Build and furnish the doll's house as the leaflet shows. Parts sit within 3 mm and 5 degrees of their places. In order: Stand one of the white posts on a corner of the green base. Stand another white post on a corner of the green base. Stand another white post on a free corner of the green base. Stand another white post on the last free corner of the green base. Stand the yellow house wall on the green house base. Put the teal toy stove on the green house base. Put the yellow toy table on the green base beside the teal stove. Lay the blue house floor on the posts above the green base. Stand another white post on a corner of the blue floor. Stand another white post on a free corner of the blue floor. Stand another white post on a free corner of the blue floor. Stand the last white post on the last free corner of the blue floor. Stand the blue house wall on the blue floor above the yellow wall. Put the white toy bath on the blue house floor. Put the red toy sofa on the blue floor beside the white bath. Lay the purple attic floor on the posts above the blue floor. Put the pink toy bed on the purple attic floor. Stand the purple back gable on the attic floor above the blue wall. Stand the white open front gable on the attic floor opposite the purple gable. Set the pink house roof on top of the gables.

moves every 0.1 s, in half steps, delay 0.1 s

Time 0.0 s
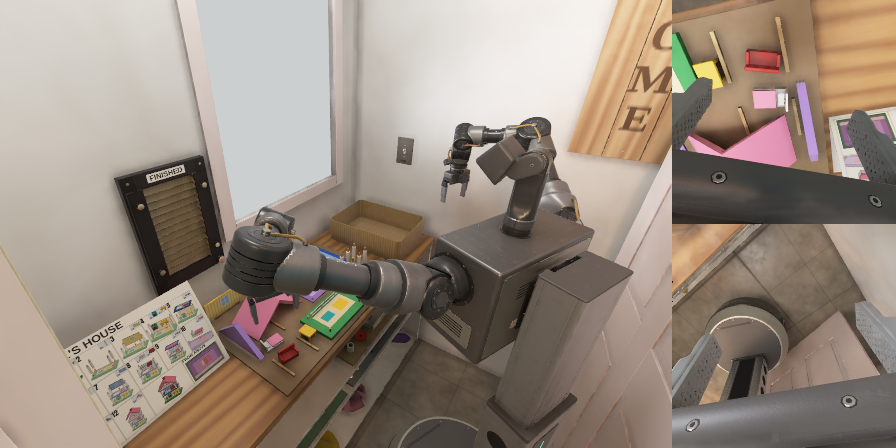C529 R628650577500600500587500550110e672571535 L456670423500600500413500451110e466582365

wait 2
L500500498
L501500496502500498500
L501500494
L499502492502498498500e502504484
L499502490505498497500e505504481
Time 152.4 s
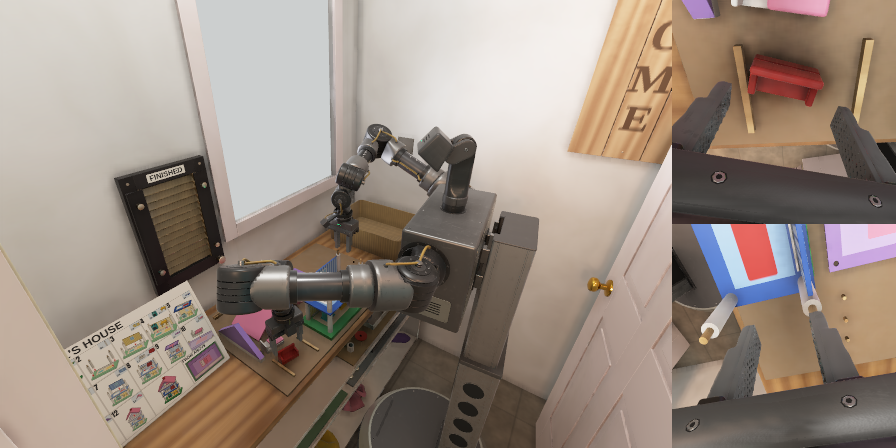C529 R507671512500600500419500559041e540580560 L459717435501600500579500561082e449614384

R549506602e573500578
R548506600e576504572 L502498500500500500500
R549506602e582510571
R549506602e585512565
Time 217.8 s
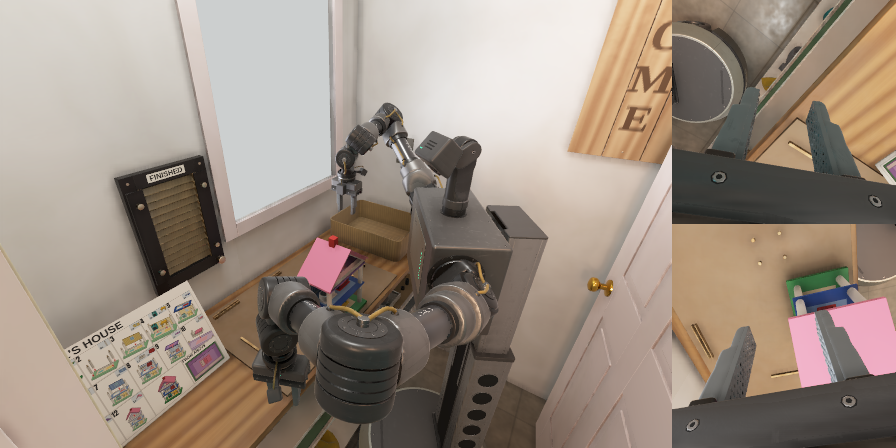C529 R509642532500600500581500441050e550565580 L470675362500600500402500519040e506586316

done
